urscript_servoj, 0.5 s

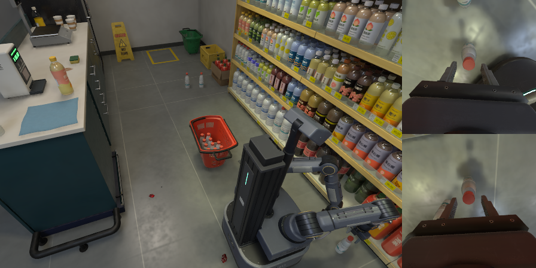R joints 8 63 -4 88 -33 30 19, 506 -242 217, 0 0 -100, 0 -100 0, 58. L joints -43 80 -9 87 -13 27 -7, 390 -106 216, 0 0 -100, -86 -50 0, 58. Torso joints 33. Base. Camera -628 -548 1664, 24 71 -66, 95 -31 0
servoj([0.1410, 1.1032, -0.0761, 1.5306, -0.5810, 0.5172, 0.3377]) # right
rq_move(121) # right
servoj([-0.7503, 1.3914, -0.1612, 1.5172, -0.2313, 0.4736, -0.1211]) # left
rq_move(121) # left
set_torso([0.033])
set_base([0.000, 0.000, 0.0000])

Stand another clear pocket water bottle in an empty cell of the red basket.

servoj([0.1566, 1.2090, -0.0992, 1.4717, -0.5908, 0.4585, 0.3449]) # right
servoj([-0.7282, 1.4979, -0.1675, 1.4535, -0.2371, 0.4287, -0.1187]) # left
rq_move(197) # left
set_base([0.000, 0.000, -0.0004])
